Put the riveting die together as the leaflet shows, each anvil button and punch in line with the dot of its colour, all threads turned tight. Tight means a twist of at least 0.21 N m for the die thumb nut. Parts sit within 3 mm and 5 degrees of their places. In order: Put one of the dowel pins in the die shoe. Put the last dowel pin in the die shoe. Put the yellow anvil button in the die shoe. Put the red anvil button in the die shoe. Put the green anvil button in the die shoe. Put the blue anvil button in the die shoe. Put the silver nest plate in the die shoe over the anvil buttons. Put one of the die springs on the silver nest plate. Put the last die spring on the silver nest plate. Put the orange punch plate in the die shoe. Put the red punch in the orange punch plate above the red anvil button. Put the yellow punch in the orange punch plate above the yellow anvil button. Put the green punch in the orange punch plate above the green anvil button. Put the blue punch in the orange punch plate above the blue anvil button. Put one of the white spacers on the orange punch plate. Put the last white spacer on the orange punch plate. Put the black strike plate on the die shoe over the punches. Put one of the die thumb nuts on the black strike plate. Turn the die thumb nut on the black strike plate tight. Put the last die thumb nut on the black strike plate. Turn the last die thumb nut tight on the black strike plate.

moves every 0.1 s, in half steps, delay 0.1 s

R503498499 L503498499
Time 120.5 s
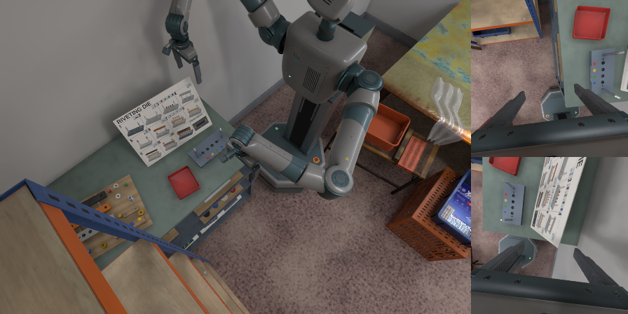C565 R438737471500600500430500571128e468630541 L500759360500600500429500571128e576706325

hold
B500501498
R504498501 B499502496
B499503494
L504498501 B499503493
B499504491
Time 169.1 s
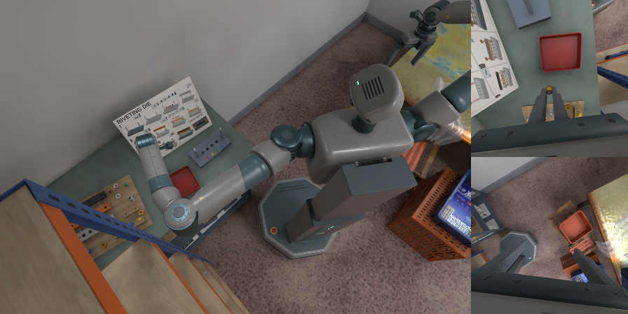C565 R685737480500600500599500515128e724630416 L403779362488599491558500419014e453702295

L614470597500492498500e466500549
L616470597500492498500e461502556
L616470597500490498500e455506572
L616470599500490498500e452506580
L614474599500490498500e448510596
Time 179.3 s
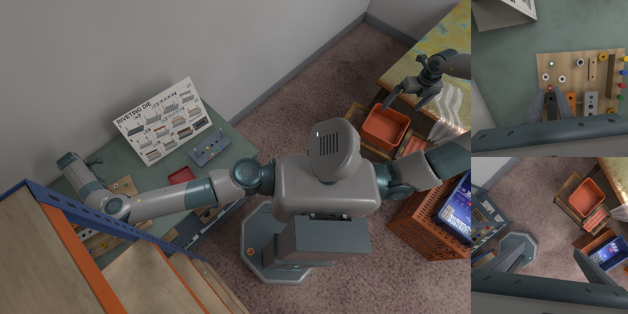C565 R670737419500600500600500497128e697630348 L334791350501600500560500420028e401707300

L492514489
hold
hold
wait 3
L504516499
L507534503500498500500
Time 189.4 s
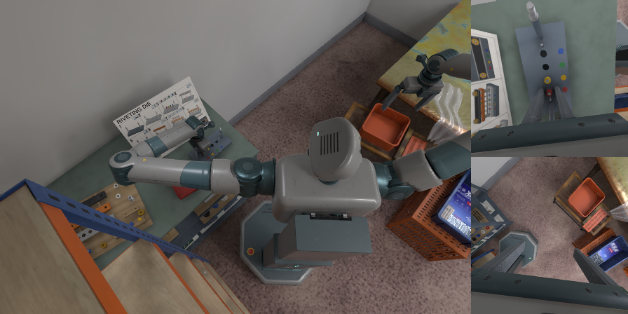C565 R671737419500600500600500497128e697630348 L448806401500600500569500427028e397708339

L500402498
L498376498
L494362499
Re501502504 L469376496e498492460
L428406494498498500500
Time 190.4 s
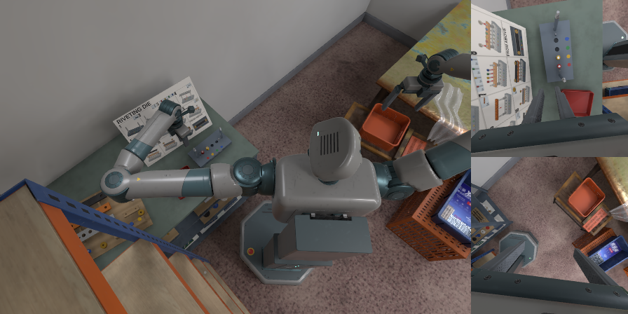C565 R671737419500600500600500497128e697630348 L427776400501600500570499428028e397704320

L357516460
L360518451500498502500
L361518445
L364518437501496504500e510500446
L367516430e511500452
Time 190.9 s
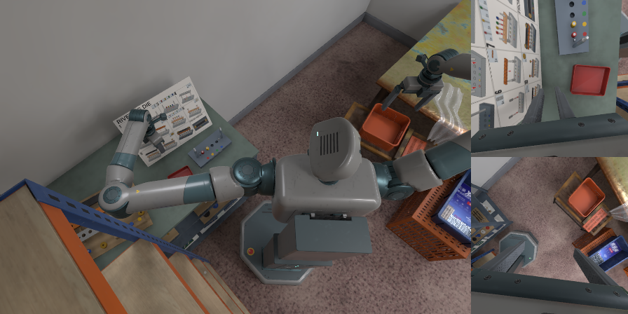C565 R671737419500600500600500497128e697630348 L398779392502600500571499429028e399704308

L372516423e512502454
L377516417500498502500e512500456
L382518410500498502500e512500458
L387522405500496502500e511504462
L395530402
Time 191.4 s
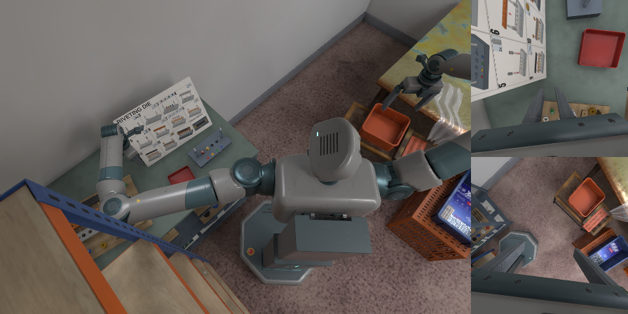C565 R670737419500600500600500497128e697630348 L372783377501600500572499431028e401704298

L404538405
L424544418
L447544439
L471536464
hold
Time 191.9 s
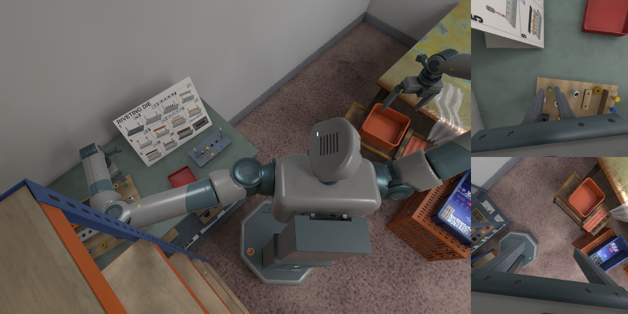C565 R670737419500600500600500497128e697630349 L353791360501600500573499432028e403705293

hold
L500500498
hold
hold
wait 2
L504514499
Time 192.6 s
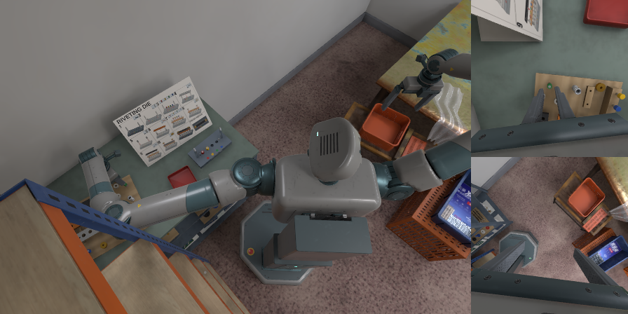C565 R670737419500600500600500497128e697630349 L351794358500600500573500432028e403705293

L504532499500498500500
Re500500498 L504554499e497516510
L502562500e496522515
L502556498e497518510
L502544498
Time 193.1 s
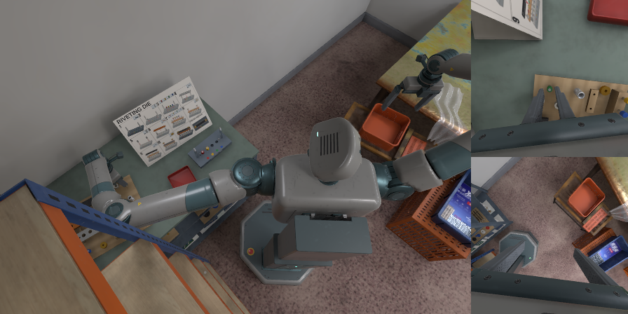C565 R671737419500600500600500497128e697630348 L352801358500600500574500432028e402707295

L504526497
hold
L502502498500500502500
hold
hold
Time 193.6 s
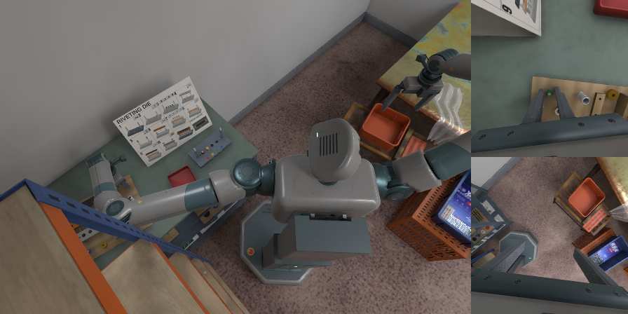C565 R670737419500600500600500497128e697631348 L352807358500600500574500432028e402709297

hold
hold
L502496498500500500471
hold
hold
hold
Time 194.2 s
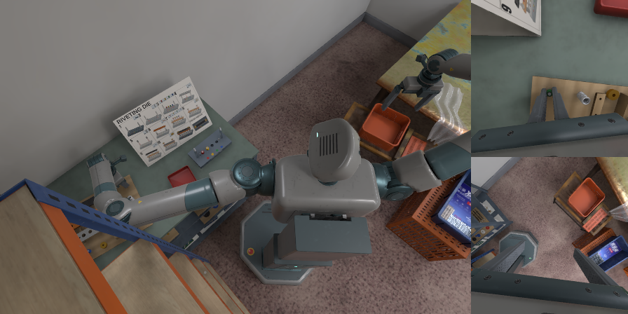C565 R670737419500600500600500497128e697631348 L352807358500600500574500432015e402709297

L502486500
L502468500
L508440503
L518408510
L533388520
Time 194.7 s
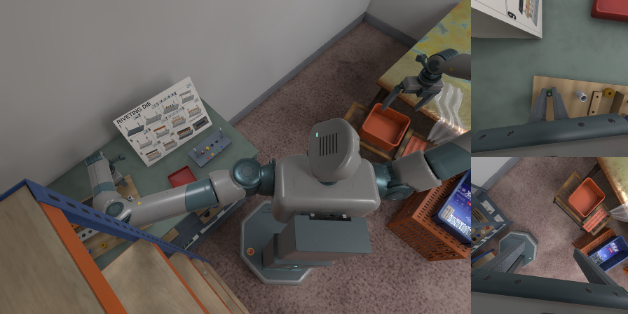C565 R670737419500600500600500497128e697631348 L353800359500600500574500432014e403707294

L549380531e509478477
L569388543500502500500
L585402555
L600422563500502498500
L611440569500502498500
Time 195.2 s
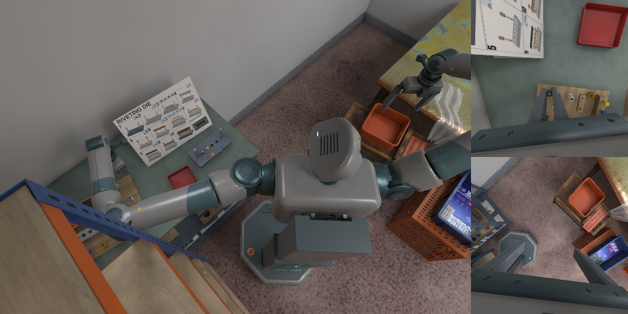C565 R671737419500600500600500497128e697630349 L364780366499600500573501432014e404703291

L619452572e491500523
L621460572500504498500
L623462569
L625464567
L627464567502502498500e485506551
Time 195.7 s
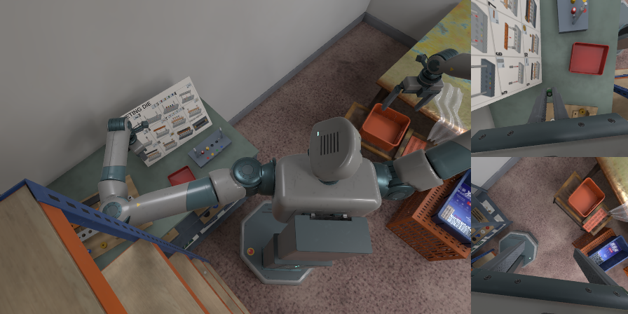C565 R670737419500600500600500497128e697630349 L387771381499600500572500431014e402702296

L628464565
L630464562502504498500
L630464558
L632464558
L631464556500502498500
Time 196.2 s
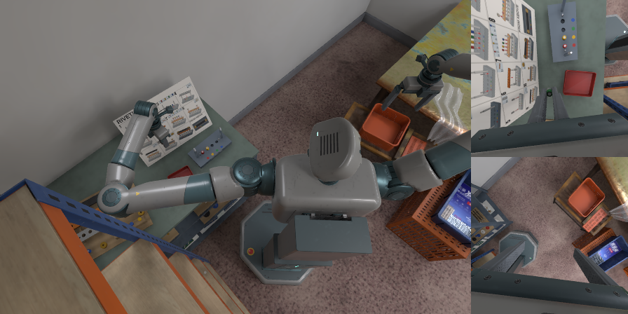C565 R671737419500600500600500497128e697630348 L413764394499600500571501429014e399702308

L633464554
L632466550500504500500
L634474548
L634490548
L627520542500502498500
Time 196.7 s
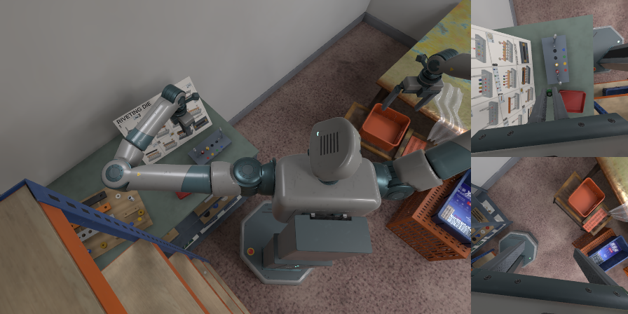C565 R671737419500600500600500497128e697630348 L439758405499600501570501428014e397703330

L615554538
L591584527500502498500
L563606517
L535616507
L516620500e502520516
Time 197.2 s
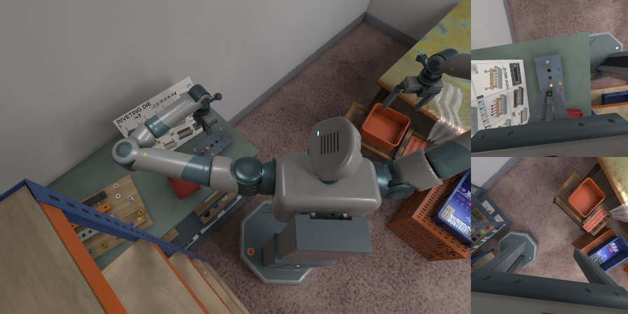C565 R671737419500600500600500497128e697630348 L459772412499600499569500427014e399707351

L504618497
L500614498
L500602498
L500582498
L500554498
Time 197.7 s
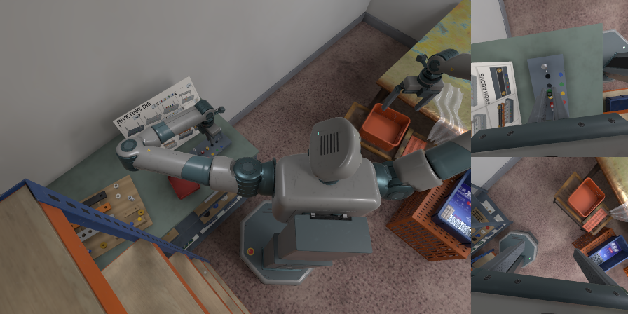C565 R671737419500600500600500497128e697630348 L460795412500600500569500427014e400711354

L500528498
hold
hold
hold
hold
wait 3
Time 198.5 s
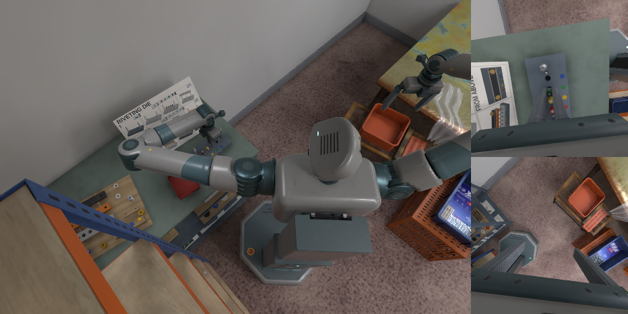C565 R671737419500600500600500497128e697630348 L460800412500600500569500427014e400713355

hold
L500506498
L500516498
L499522496
L500522498
L500520498
L500518498
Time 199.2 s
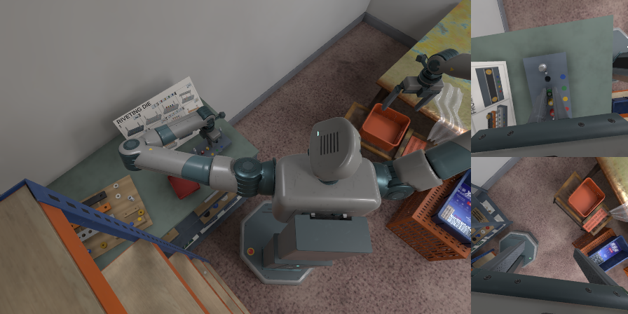C565 R671737419500600500600500497128e697630348 L459804412500600500569500427014e400714355

hold
L502506498
hold
hold
hold
L500498498500502500514
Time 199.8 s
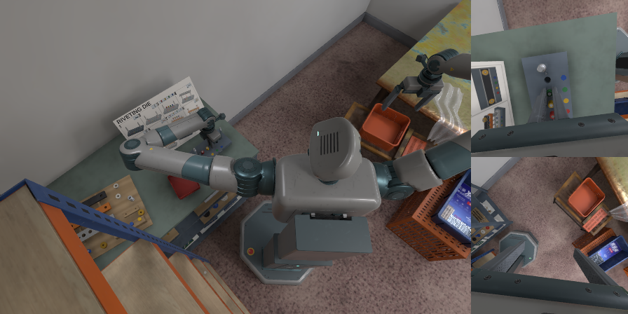C565 R671737419500600500600500497128e697630348 L459806412500600500569500427014e401715356

hold
hold
hold
L502494498
L502478498
L502452498
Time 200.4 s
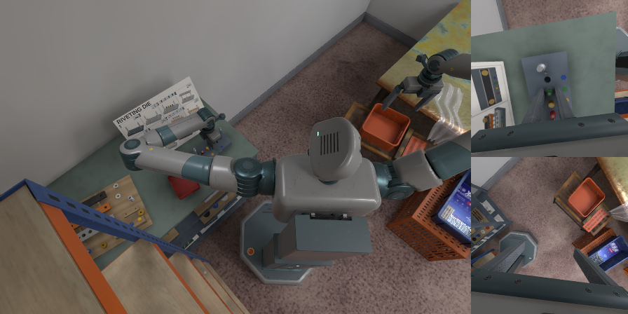C565 R671737419500600500600500497128e697630348 L459806412500600500568500427028e401715356

L500416500
L500388498
L500368500
L502368498
L502388498
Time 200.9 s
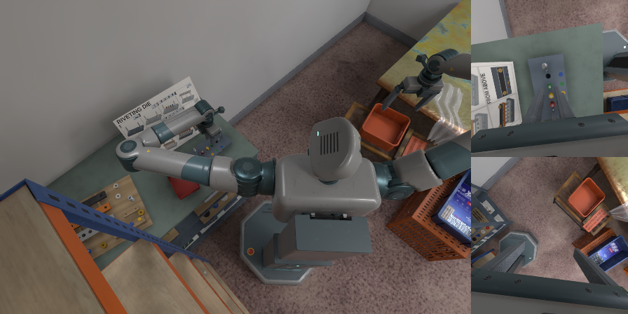C565 R671737419500600500600500497128e697630348 L459787412500600501568501427028e399710352

L501416496
L499450496
hold
hold
hold
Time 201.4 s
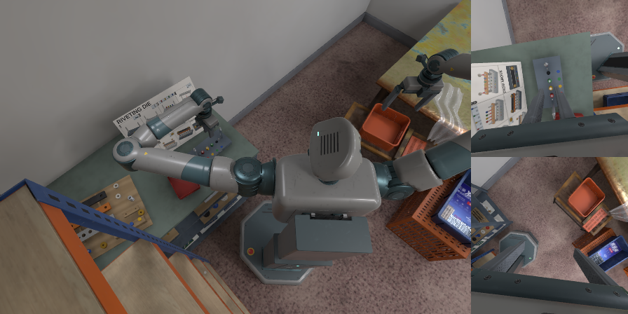C565 R671737419500600500600500497128e697630348 L459774412500600500568500427028e399708352

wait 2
L500498498
L496498499500500498500
L492496497500502498500
L487496496500504498500
L483496494500508498500
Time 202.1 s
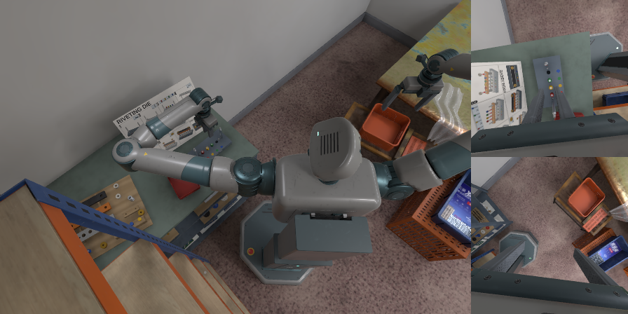C565 R671737419500600500600500497128e697630348 L458774412501600500568500427028e399707351

L479494495499510496500
L473492496499512496500
L469490494499512496500
L463488493500512498500
L459486494500514498500
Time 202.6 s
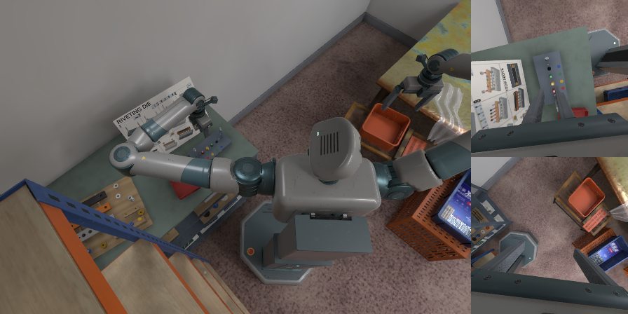C565 R671737419500600500600500497128e697630348 L453773411503600499562498422028e398706346

L456482492500514498500
L454480492502516500500
L454476492502518500500e497488466
L452474493502518502500e498488470
Re499500506 L455472494500518502500e499470476
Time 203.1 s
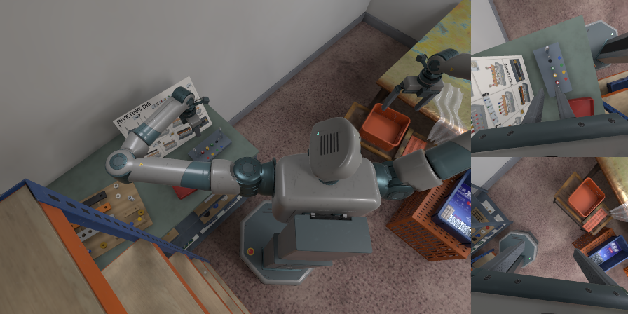C565 R671737419500600500600500497128e697630348 L444769410504600499553497415028e397705339

L457472496501518504500e501466480
L459470496501518504500e502458484
L457462498501520504500e502454484
L456458500501522506500e502450486
L460460502501522506500
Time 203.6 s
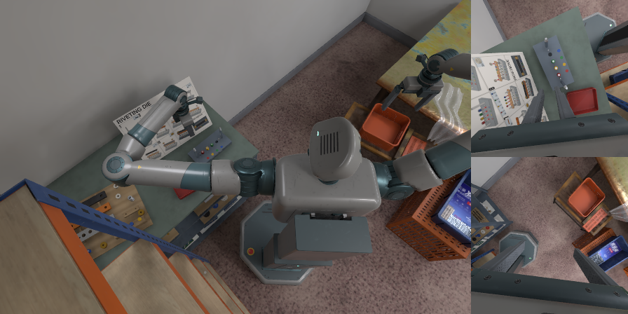C565 R671737419500600500600500497128e697630348 L437765410502600499544498410028e397699334

L468466503501518506500
L480474501503514504500
L490486499e501486496
L494490499e502488500
L498496498500502500500
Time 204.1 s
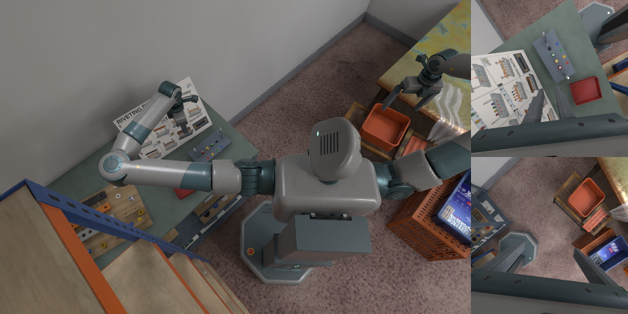C565 R671737419500600500600500497128e697630348 L432760410500600500536500407028e397695333

hold
hold
hold
L490484489500498500500
L475474477500494502500
L444470460499488504500
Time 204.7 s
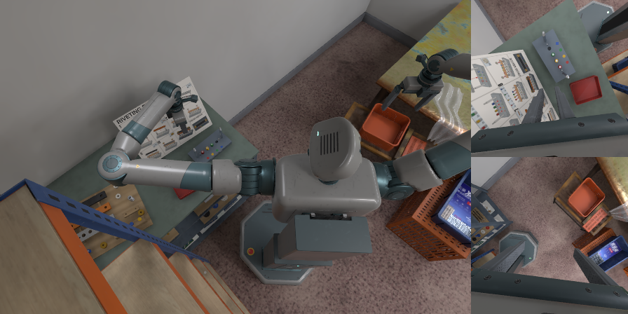C565 R671737419500600500600500497128e697630348 L432760410500600500536500407028e398693332

L415478441499484504500
L391492431499480504500
L380504426499478504500
L374514427497478507500
L370520428497478507500
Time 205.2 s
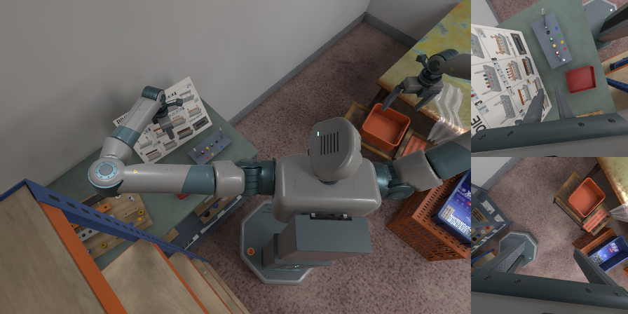C565 R671737419500600500600500497128e697630348 L413757398498600499547500412028e402674315

L369524430497478507500
L369524430497478507500
L369522432497478507500
L369522432495478507500
L369524432495478507500
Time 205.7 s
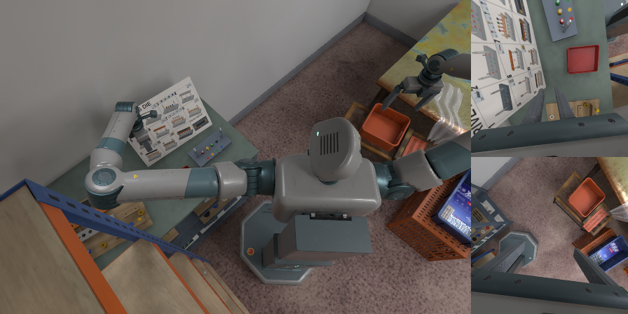C565 R671737419500600500600500497128e697630348 L386762385495600496560500420028e405670308

L369524432495478507500
L371524430497478507500
L373524429497476507500
L376524425495476507500
L378524421495476507500
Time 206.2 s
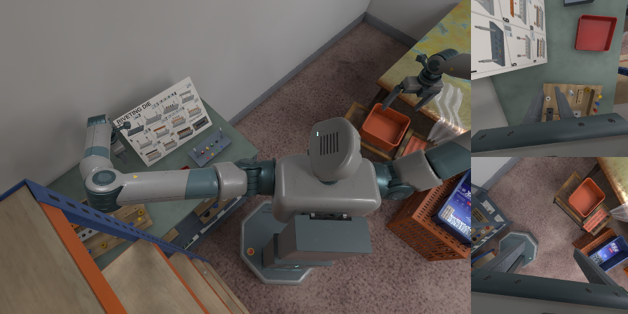C565 R670737419500600500600500497128e697630348 L360768371493599492572499431028e404672307

L381526416495478507500
L386526411495478507500
L393526404495476507500
L398526397493476507500
L409526388493476505500
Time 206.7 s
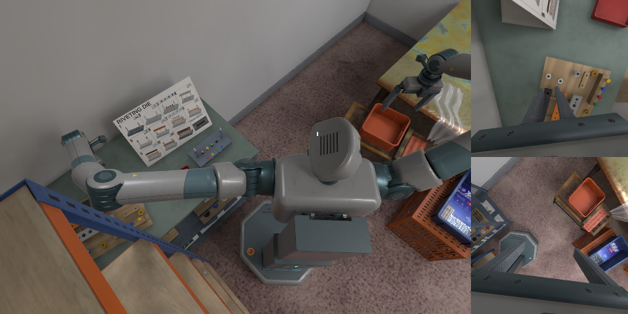C565 R670737419500600500600500497128e697630348 L336773354492599487582500443028e402679310

L420526380493476505500
L433524370495476505500
L447524366495478505500
L464522360495478505500
L477522356494480503500
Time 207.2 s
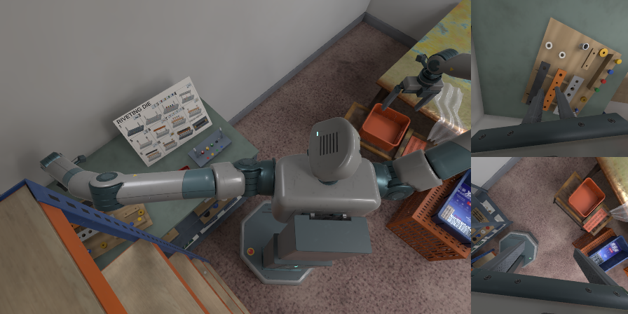C565 R670737419500600500600500497128e697630348 L322779331492598483590500456028e401684310

L491522352494480503500
L501522352494482503500
L514526355494482503500
L522530357494484503500
L531536364494484501500
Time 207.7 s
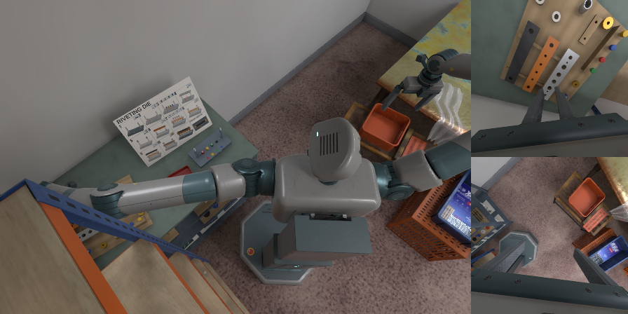C565 R670737419500600500600500497128e697630348 L319784302493597478595500469028e402688302

L533540376496488501500e515510449
L529540403496490501500
L521536434
L513524464
hold
